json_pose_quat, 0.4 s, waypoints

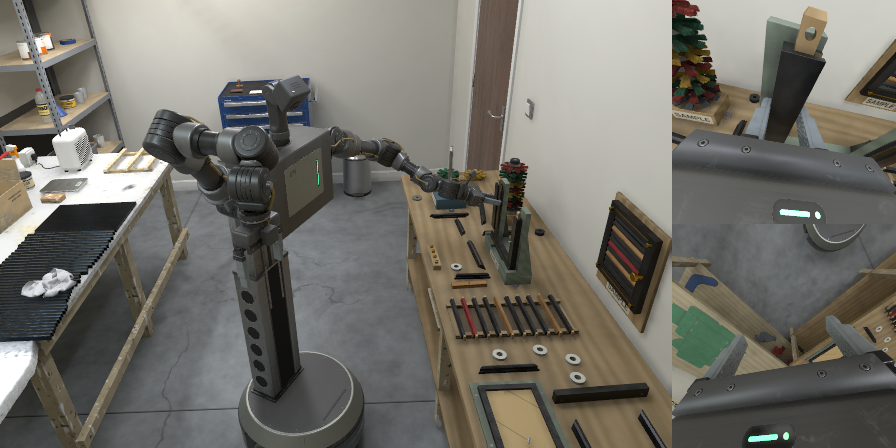R 374 -542 1356, 0 0 -100, 0 100 0, 110. L 602 672 1011, 82 49 -30, 52 -86 0, 36. Base. Camera 1022 -1262 2001, -46 74 -49, 86 50 -5
{"right": {"position": [0.374, -0.542, 1.356], "rotation": [0.002, 0.000, 1.000, 0.002], "gripper": 0.110}, "left": {"position": [0.602, 0.672, 1.011], "rotation": [0.160, -0.776, -0.215, -0.572], "gripper": 0.036}, "base": [0.000, 0.000, 0.000]}

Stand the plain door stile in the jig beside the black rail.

{"right": {"position": [0.378, -0.538, 1.357], "rotation": [0.000, 0.000, 1.000, 0.000]}, "left": {"position": [0.604, 0.670, 1.000], "rotation": [0.148, -0.800, -0.221, -0.537], "gripper": 0.000}}
